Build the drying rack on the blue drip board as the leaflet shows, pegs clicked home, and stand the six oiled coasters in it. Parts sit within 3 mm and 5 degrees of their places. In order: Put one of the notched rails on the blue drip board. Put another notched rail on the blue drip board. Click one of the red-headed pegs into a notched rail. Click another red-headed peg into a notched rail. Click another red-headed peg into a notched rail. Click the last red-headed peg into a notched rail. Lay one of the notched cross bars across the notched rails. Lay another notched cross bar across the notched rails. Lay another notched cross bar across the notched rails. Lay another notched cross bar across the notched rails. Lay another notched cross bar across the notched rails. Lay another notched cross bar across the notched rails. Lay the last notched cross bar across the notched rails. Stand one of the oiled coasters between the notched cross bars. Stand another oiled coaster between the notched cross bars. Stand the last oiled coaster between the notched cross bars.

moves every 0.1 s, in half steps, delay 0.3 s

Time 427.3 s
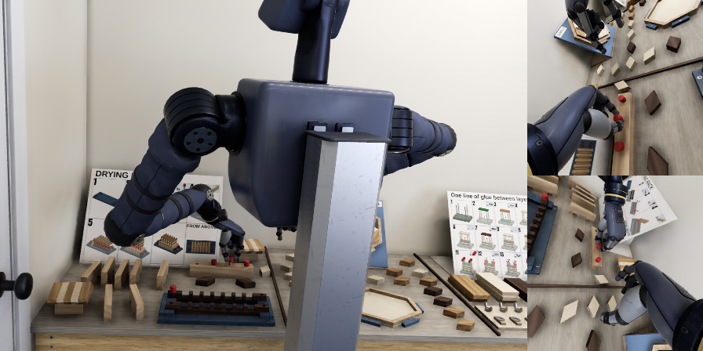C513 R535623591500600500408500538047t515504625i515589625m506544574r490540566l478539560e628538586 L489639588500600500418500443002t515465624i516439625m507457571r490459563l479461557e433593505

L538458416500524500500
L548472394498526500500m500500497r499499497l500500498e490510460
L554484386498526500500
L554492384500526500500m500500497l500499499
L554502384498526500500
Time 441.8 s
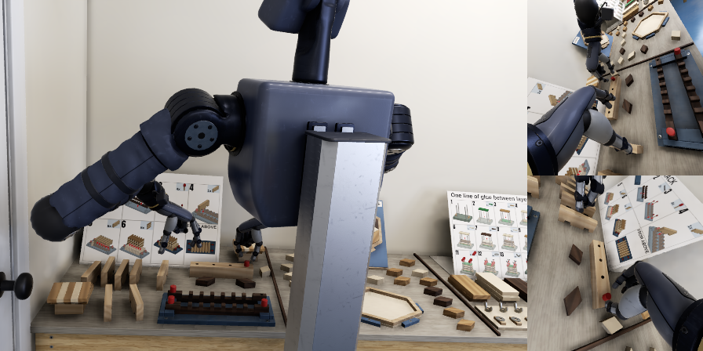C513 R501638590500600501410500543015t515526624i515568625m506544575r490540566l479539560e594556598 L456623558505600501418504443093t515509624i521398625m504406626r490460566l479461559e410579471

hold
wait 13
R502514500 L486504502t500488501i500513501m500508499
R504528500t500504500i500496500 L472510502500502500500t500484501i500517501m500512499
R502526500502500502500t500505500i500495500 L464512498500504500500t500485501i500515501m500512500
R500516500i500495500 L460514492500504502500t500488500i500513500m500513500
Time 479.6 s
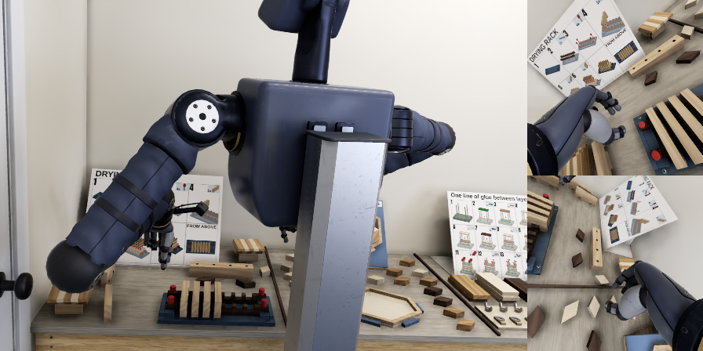C513 R534623591500600500408500538015t515526624i515568626m506543574r490540566l479539559e628537586 L447627539501600498525498403029t515476624i524431626m507431625r490459566l479461559e433588439

L452508486498438502500
L454510484498436502500
L456510484498436502500
L458512482500438502500
L460514480500438502500
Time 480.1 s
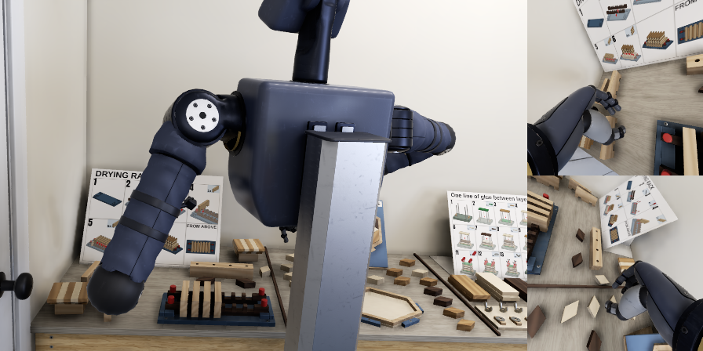C513 R534623591500600500408500538015t515526624i515568626m506543574r490540566l479539559e628537586 L433628536501600499576499435029t515476624i524431626m507431625r490459566l479461559e449598440

L464518476498438500500
L470520474498438500500e532518538
L476526468498438502500e508510524
L482528466500444502500e508506518
L492528472500460500500e518506510
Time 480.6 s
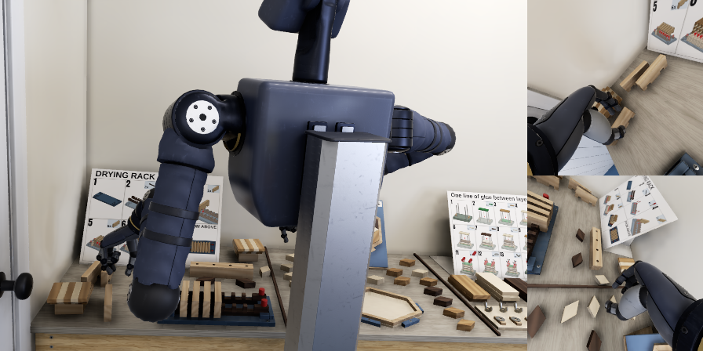C513 R535623591500600500408500538015t515526624i515568626m506543574r490540566l479539559e628537586 L422632530501600500599499490029t515476624i524431626m507431625r490459566l479461559e464605450

L502526480500476500500
L504516488498488500500
L502506496
hold
L500502500500500500500
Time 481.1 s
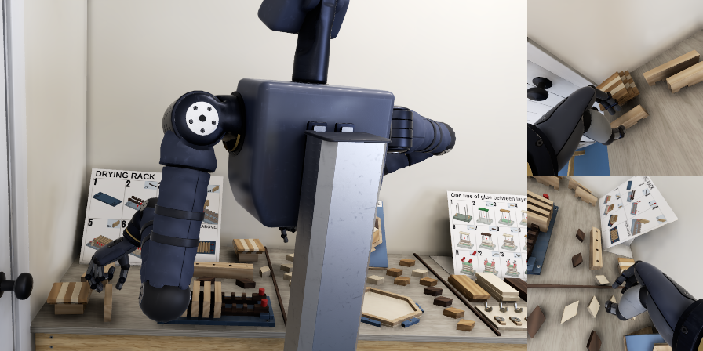C513 R534623591500600500408500538015t515526624i515568626m506543574r490540566l479539559e628537586 L419639522500600501596500529029t515476624i524431626m507431625r490459566l479461559e468607454

hold
hold
L502512500
L500524500t500496500i500505500m500505500e490496492
L500522500i500506500e478494490
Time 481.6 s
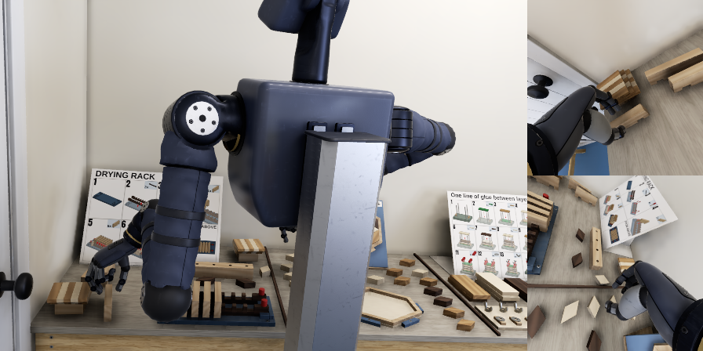C513 R534623591500600500408500538015t515526624i515568626m506543574r490540566l479539559e628537586 L419640522500600500595500530029t515476624i524431626m507431625r490459566l479461559e469607454

L498514500t500496500i500506500m500506500e480496492
L498506500t500496500i500507500m500506500e490498496
L498502500t500496500i500507500m500506500e496498498
L498500500t500496500i500507500m500506500e498500500
Lt500501500i499502499m500503500e498500500
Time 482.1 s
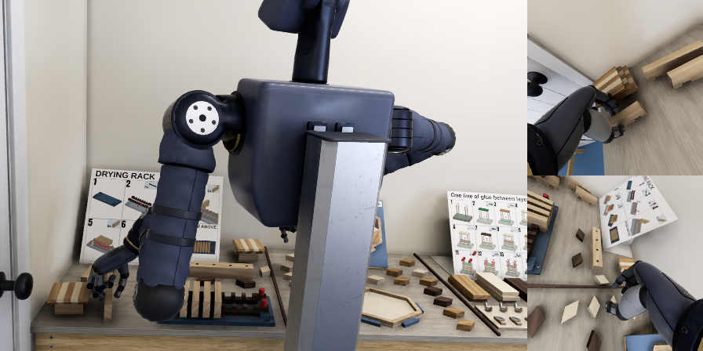C513 R534623591500600500408500538015t515526624i515568626m506543574r490540566l479539559e628537586 L419644522500600500595500530020t515472624i524437626m507437626r490459566l479461559e466606452

L498500498t500493498i499504498m500503498r500500499
L496500498t501486496i498506497m499505497r500500497l500500497
Lt502480494i498508497m499507496
L498496502r500500497l501500497
L498480510500508496500i499509497r500500497l501499498
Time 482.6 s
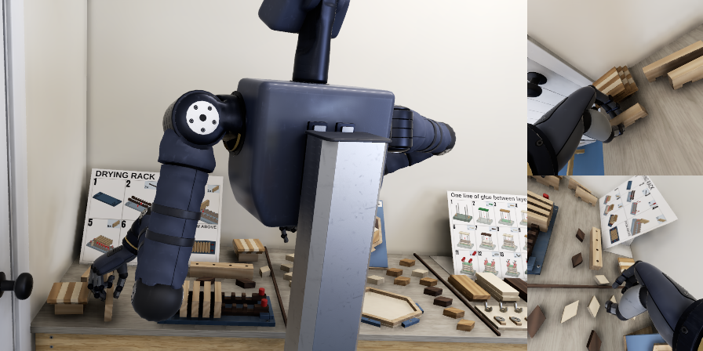C513 R534623591500600500408500538015t515526624i515568626m506543574r490540566l479539559e628537586 L418645522500600500596500530014t515471625i524442625m507442625r490459566l479461559e465606452

L498464518500520492500l501499498
L506456528498538488500r500500497l500500498
L514452536496554484500r500500497l500500498
L522454536496560484500e444488500
L532458530496562484500r500499497l500499498
